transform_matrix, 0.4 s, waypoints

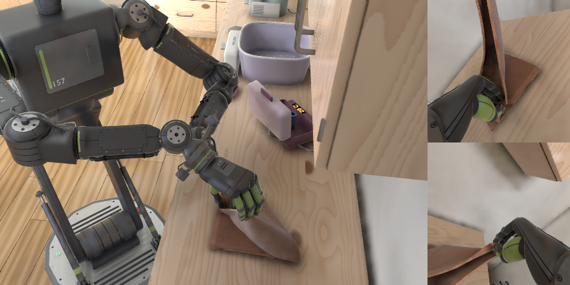R 678 133 256, 38 16 -91, 84 35 41, 0, tips 15 40 123, 21 55 126, 4 54 125, -13 49 121, -27 51 109. L 491 211 26, -5 -1 -100, -90 -43 5, 8, tips 16 -38 123, 21 -61 125, 4 -61 125, -12 -59 122, -28 -60 109. Camera 1118 -301 991, -59 45 -67, 60 80 0
right matrix: -0.386 0.840 0.381 0.678 0.922 0.351 0.161 0.133 0.001 0.413 -0.911 0.256; gripper: 0.000; thumb: 0.015 0.040 0.123; index: 0.021 0.055 0.126; middle: 0.004 0.054 0.125; ring: -0.013 0.049 0.121; little: -0.027 0.051 0.109
left matrix: 0.426 -0.903 -0.048 0.491 -0.904 -0.427 -0.006 0.211 -0.015 0.046 -0.999 0.026; gripper: 0.008; thumb: 0.016 -0.038 0.123; index: 0.021 -0.061 0.125; middle: 0.004 -0.061 0.125; ring: -0.012 -0.059 0.122; little: -0.028 -0.060 0.109

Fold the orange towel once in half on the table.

right matrix: -0.386 0.840 0.381 0.678 0.923 0.351 0.161 0.133 0.001 0.414 -0.910 0.257; thumb: 0.018 0.059 0.115; index: 0.020 0.042 0.120; middle: 0.004 0.049 0.122
left matrix: 0.427 -0.904 -0.027 0.488 -0.904 -0.427 0.003 0.210 -0.014 0.024 -1.000 0.028; gripper: 0.033; thumb: 0.015 -0.023 0.124; index: 0.021 -0.073 0.125; middle: 0.004 -0.070 0.125; ring: -0.012 -0.070 0.122; little: -0.027 -0.072 0.110
